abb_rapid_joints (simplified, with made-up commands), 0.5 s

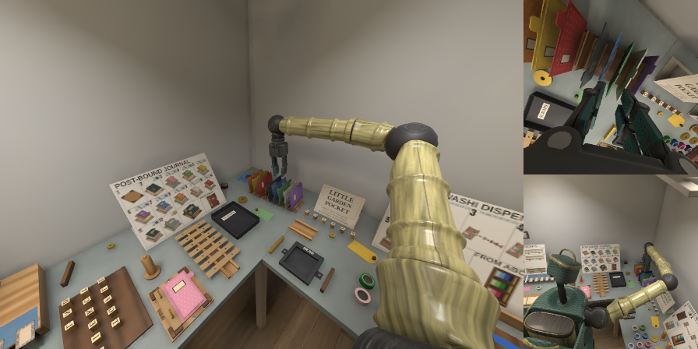R joints 124 57 54 85 -71 -93 -103, 766 -504 204, -14 -4 -99, -81 -57 13, 29. Torso joints 560. Base. Head -29 30. Camera 129 -45 633, 76 -42 -50, -49 -87 0
MoveAbsJ [123.9,56.7,54.0,85.0,-70.6,-93.4,-103.2], v10, fine, tool0;
g_MoveTo 28.5;
Set_torso [559.8];
Set_base [0.0,0.0,0.0];
Set_head [-29.0,29.9];

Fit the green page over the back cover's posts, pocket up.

MoveAbsJ [121.7,56.6,52.0,81.9,-72.8,-91.9,-97.2], v100, fine, tool0;
Set_torso [560.6];
